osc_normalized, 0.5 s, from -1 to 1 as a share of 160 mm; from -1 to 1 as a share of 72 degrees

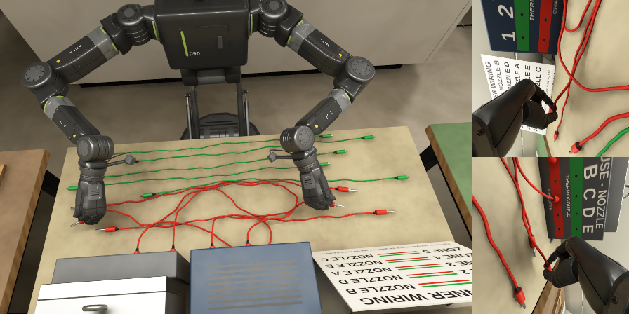R 607 -367 60, 23 -60 -77, 93 36 0, 3, tips 15 34 124, 16 59 125, 7 45 63, -10 42 56, -22 41 51. L 609 331 59, 17 66 -74, -97 25 0, 2, tips 14 -35 125, 16 -60 126, 6 -45 63, -10 -42 55, -22 -42 51. Base. Camera 881 63 887, -47 1 -88, 6 100 -2

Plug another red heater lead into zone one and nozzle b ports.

[0.043, 0.509, 0.097, 0.024, 0.011, 0.331, 1.00, 0.006, 0.023, -0.012, 0.005, -0.014, -0.006, 0.000, 0.000, 0.000, -0.003, 0.006, -0.002, 0.000, 0.000, 0.000, 0.041, -0.364, 0.056, -0.018, 0.006, -0.362, 1.00, 0.017, -0.079, -0.046, 0.014, 0.076, -0.054, 0.000, 0.000, 0.000, 0.000, 0.000, 0.000, 0.000, 0.000, 0.000, 0.000, 0.000, 0.000]
